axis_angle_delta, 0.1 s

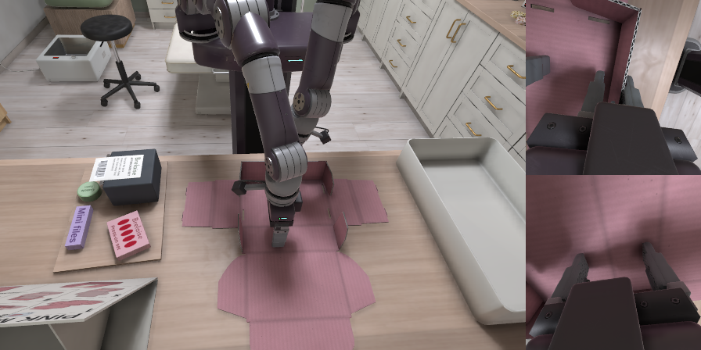R 563 -13 835, 0 0 -100, 100 0 0, 80. L 412 -6 867, -1 -29 -96, -100 3 0, 27. Base. Camera 927 -103 1446, -65 9 -76, 8 100 5

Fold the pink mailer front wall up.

right position: 0.0 0.0 -0.5; rotation: -0.07 -0.98 -0.17 0.5; gripper: 8.0
left position: 0.1 0.0 -1.7; rotation: -0.22 -0.93 0.29 0.2; gripper: 2.6
base: 0.0 0.0 0.0
